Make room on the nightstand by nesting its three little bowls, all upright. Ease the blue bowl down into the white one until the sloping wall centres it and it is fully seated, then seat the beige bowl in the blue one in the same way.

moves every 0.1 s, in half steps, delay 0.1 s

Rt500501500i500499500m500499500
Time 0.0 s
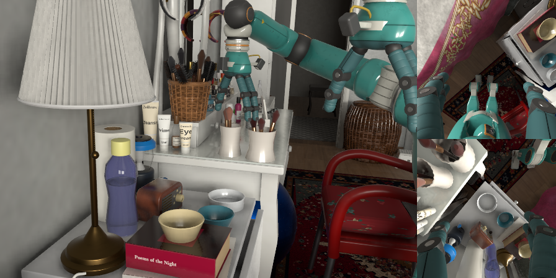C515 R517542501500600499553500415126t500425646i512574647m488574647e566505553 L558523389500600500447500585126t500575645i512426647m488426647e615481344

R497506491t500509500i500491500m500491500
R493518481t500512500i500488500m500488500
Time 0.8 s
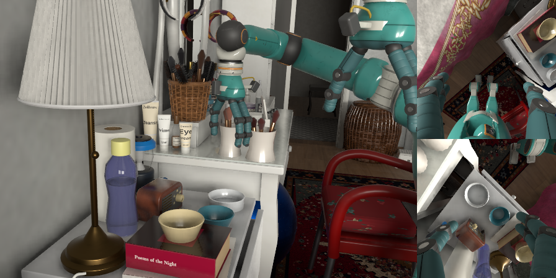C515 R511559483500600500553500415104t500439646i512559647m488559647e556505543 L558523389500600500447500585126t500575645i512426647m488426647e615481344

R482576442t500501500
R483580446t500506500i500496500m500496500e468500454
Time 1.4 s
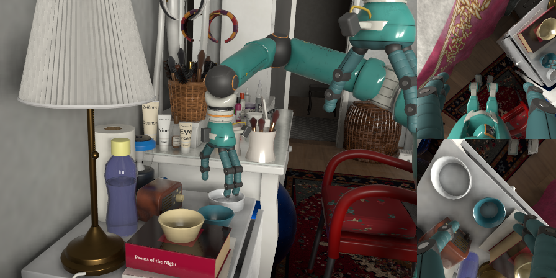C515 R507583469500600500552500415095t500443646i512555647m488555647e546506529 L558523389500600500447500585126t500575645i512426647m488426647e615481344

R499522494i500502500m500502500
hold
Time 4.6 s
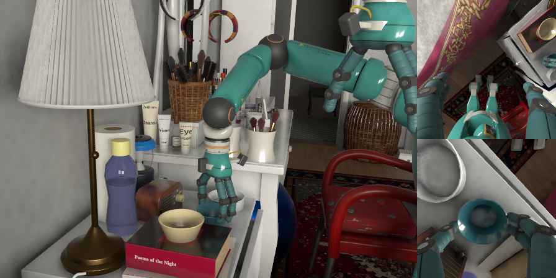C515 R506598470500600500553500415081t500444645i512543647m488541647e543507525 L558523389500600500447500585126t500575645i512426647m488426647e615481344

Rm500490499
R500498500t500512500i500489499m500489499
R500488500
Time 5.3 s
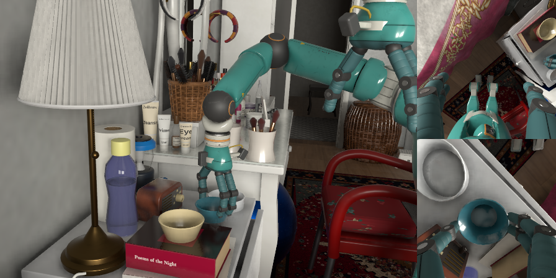C515 R506591471500600500553500415080t500445645i512543646m488541647e546505529 L558523389500600500447500585126t500575645i512426647m488426647e615481344

R523472567
R528488580
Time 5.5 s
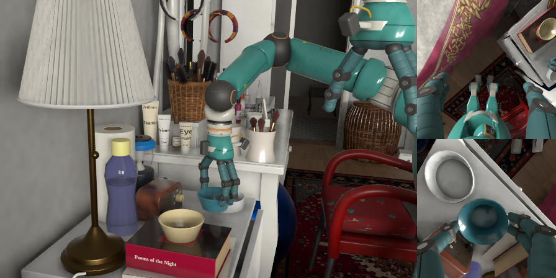C515 R508587477500600500553500415080t500445645i512543646m488541647e550506537 L558523389500600500447500585126t500575645i512426647m488426647e615481344

R528498582
R524506571
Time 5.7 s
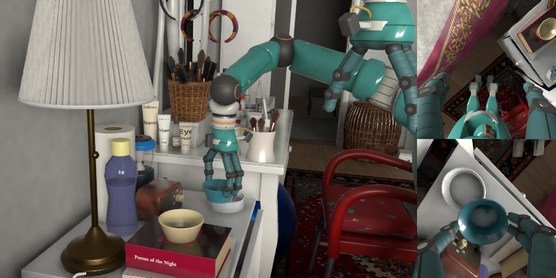C515 R511586486499600500553500415080t500445645i512543646m488541647e556508545 L558523389500600500447500585126t500575645i512426647m488426647e615481344

R518512556500500498500
R512516537
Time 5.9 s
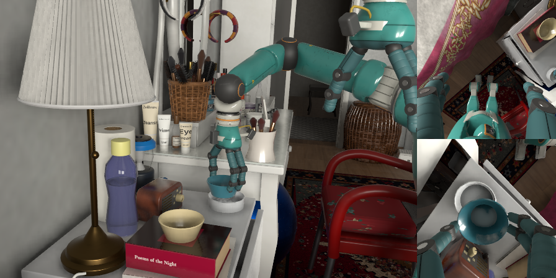C515 R513587494499600500553500415080t500445645i512543646m488541647e560510549 L558523389500600500447500585126t500575645i512426647m488426647e615481344

R507516519
R503508507500500500500
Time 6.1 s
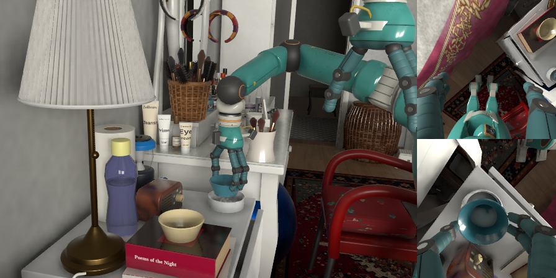C515 R514589497500600500553500415080t500445645i512543646m488541647e561510551 L558523389500600500447500585126t500575645i512426647m488426647e615481344

hold
hold
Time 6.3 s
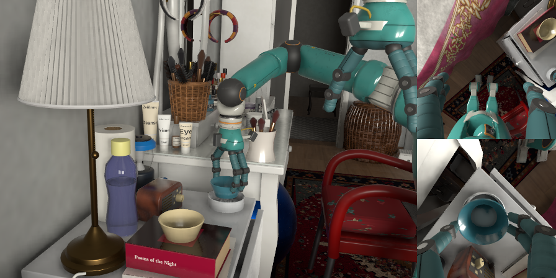C515 R515589498500600500553500415080t500445645i512543646m488541647e562510551 L558523389500600500447500585126t500575645i512426647m488426647e615481344

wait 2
R498500498
hold
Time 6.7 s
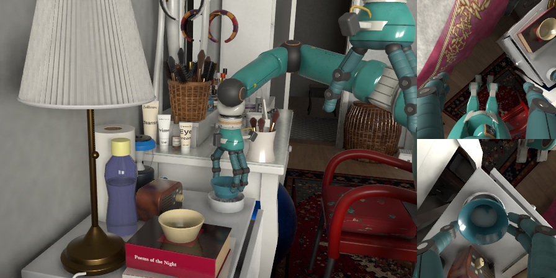C515 R514589497500600500553500415080t500445645i512543646m488541647e561510551 L558523389500600500447500585126t500575645i512426647m488426647e615481344

hold
hold
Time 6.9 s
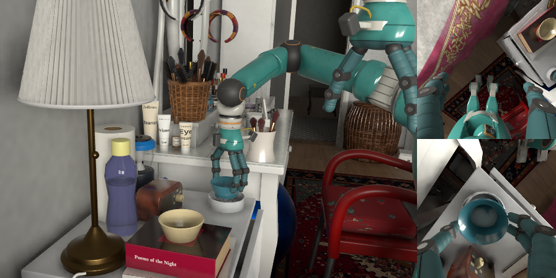C515 R514590497500600500553500415080t500445645i512543646m488541647e561510551 L558523389500600500447500585126t500575645i512426647m488426647e615481344

R500502500
R502506502
R502508502
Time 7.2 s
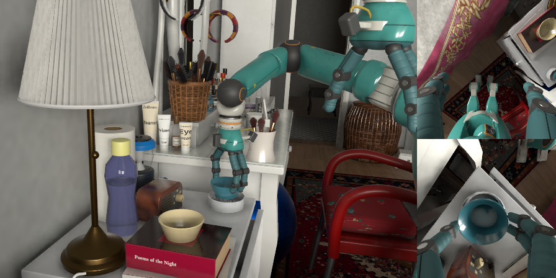C515 R514590497500600500553500415080t500445645i512543646m488541647e561510551 L558523389500600500447500585126t500575645i512426647m488426647e615481344

R502508502
R502510502
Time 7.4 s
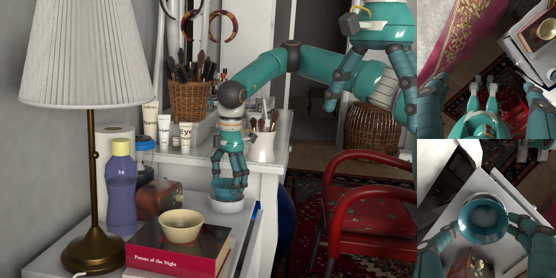C515 R515591498500600500553500415080t500445645i512543646m488541647e561510551 L558523389500600500447500585126t500575645i512426647m488426647e615481344

R502510502
R502510502
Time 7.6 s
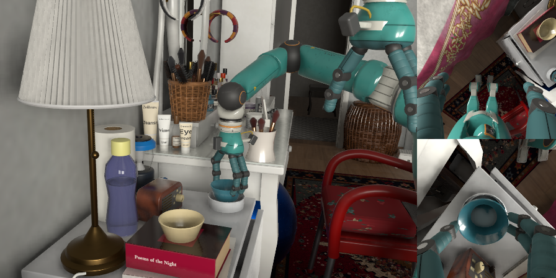C515 R515592498500600500553500415080t500445645i512543646m488541647e561510551 L558523389500600500447500585126t500575645i512426647m488426647e615481344

R500508500
R500508500
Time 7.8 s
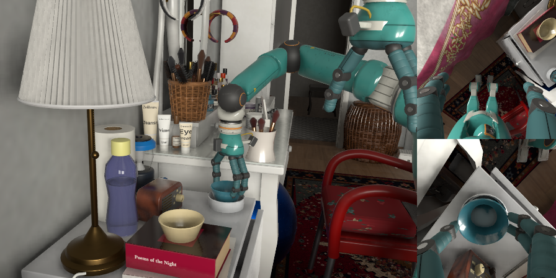C515 R515593498500600500553500415080t500445645i512543646m488541647e561510550 L558523389500600500447500585126t500575645i512426647m488426647e615481344

R500510500
R500510500
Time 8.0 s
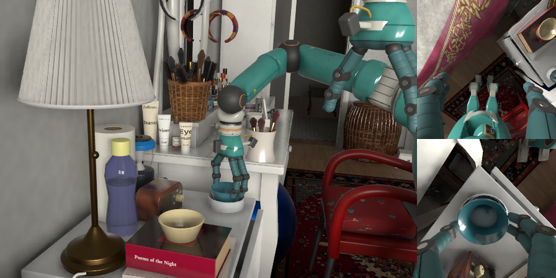C515 R515595498500600500553500415080t500445645i512543646m488541647e561510550 L558523389500600500447500585126t500575645i512426647m488426647e615481344

R500510500
R500508500
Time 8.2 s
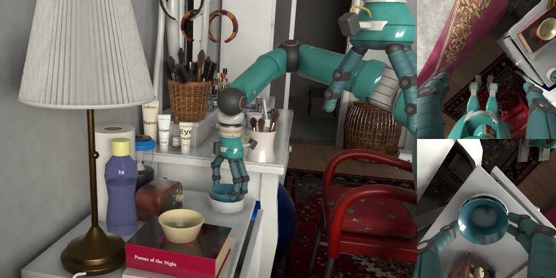C515 R515596498500600500553500415080t500445645i512543646m488541647e560510550 L558523389500600500447500585126t500575645i512426647m488426647e615481344

R500506500
R500506500
